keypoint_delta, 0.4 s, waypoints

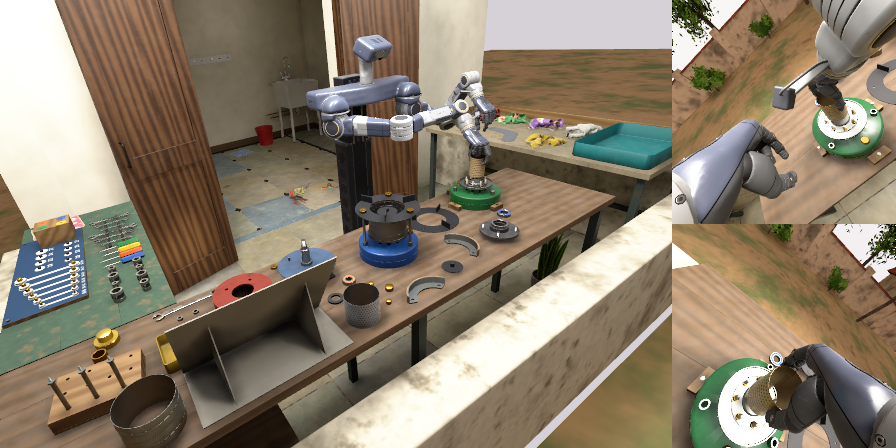R 575 585 1596, 0 100 0, 56 0 -83, 58, tips 15 9 124, 23 82 126, 6 83 125, -10 43 56, -22 42 51. L 641 493 1772, 0 100 0, -45 -1 89, 10, tips 15 -29 125, 15 -64 125, 7 -43 74, -10 -40 66, -21 -39 60. Base. Camera 782, -4 47 88, 100 9 0

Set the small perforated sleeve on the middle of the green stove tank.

R494519498513500490497499515t501516499i499492500m500493499r500499501l500500500 L500500500502500496498500504t500500500i500501500m500500500l500499499 B500500500
